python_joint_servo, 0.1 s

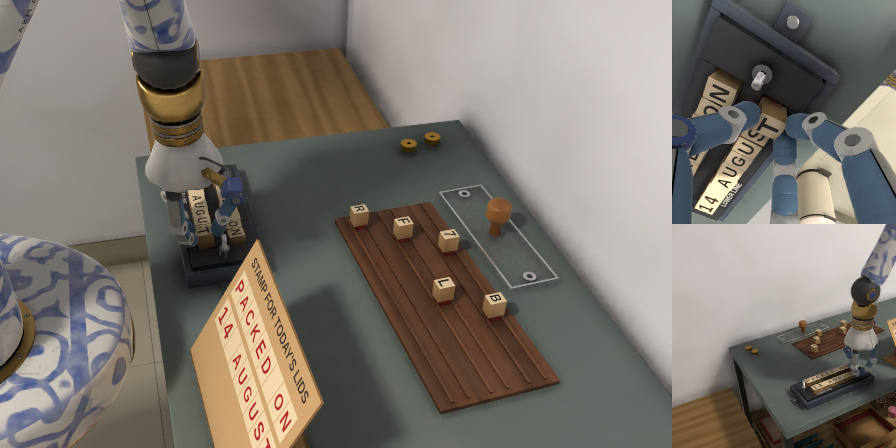R joints -2 28 42 135 -44 27 -101, 321 210 853, 5 3 -100, -100 -2 -5, 15, tips 0 -28 146, 7 6 147, -9 6 148. Torso joints 527. Base. Camera 256 -631 1499, 23 76 -61, 96 -27 3
arm.servo_j([-0.036, 0.485, 0.727, 2.354, -0.771, 0.477, -1.765])
arm.gripper.move(0.015)
arm.move_thumb(0.000, -0.028, 0.146)
arm.move_index(0.007, 0.006, 0.147)
arm.move_middle(-0.009, 0.006, 0.148)
torso.move(0.527)
base.move(0.000, 0.000, 0.000)

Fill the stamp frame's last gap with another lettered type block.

arm.servo_j([-0.022, 0.505, 0.737, 2.339, -0.760, 0.494, -1.789])
arm.gripper.move(0.001)
arm.move_thumb(0.000, -0.021, 0.145)
arm.move_index(0.004, 0.001, 0.145)
arm.move_middle(-0.008, 0.003, 0.147)
